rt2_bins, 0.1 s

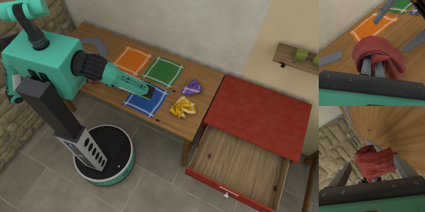R 410 33 917, 36 86 -36, -45 -18 -87, 97. L 405 114 921, 81 -46 -36, -58 -58 -57, 5. Base. Camera -537 -849 2385, 48 20 -85, 34 -94 -4

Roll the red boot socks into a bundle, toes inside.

0 129 135 124 130 129 127 37 128 128 128 128 128 128 255 128 128 128
